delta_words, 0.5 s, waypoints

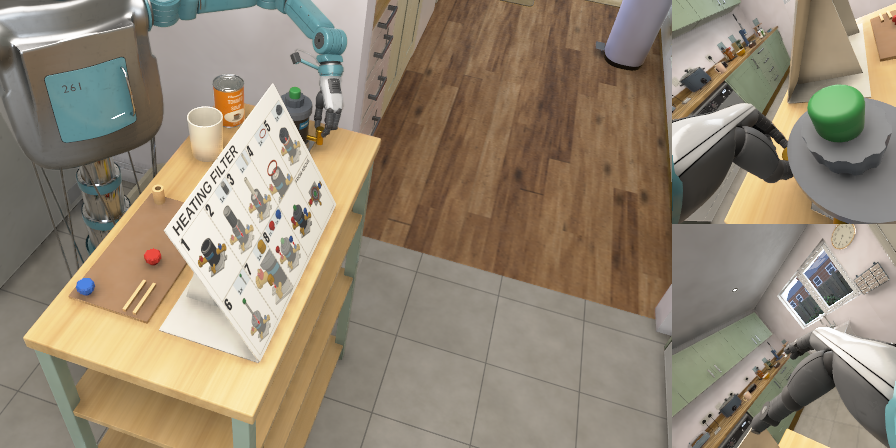R -671 600 938, 99 6 -11, -10 -14 -98, 96, tips 15 -12 123, 21 106 124, 4 106 125. L 44 1046 1406, -20 97 -9, -43 -1 90, 13, tips 15 -26 124, 15 -65 125, 6 -44 74. Base. Camera 1126, 6 70 71, 100 -8 0

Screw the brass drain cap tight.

R right 1 L right 1 down 1 near 2 cw 26 close 13t501487497i502510497m500500498 B500500500
